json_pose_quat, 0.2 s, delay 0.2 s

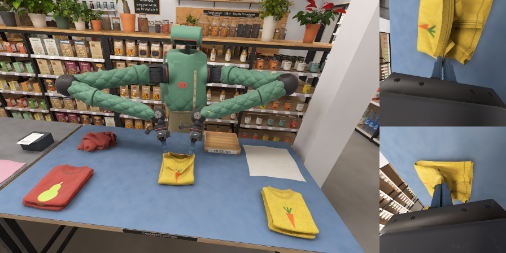R 610 -189 91, 53 17 -83, -85 15 -51, 2. L 633 -50 91, 47 -24 -85, -85 15 -51, 6. Base. Camera 1421 -214 711, -86 16 -49, 16 99 5
{"right": {"position": [0.610, -0.189, 0.091], "rotation": [0.263, -0.642, 0.710, -0.118], "gripper": 0.002}, "left": {"position": [0.633, -0.050, 0.091], "rotation": [0.110, -0.603, 0.750, -0.249], "gripper": 0.006}, "base": [0.000, 0.000, 0.000]}

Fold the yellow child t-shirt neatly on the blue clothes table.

{"right": {"position": [0.595, -0.187, 0.061], "rotation": [0.280, -0.637, 0.704, -0.143], "gripper": 0.000}, "left": {"position": [0.618, -0.048, 0.062], "rotation": [0.128, -0.594, 0.747, -0.269], "gripper": 0.007}}
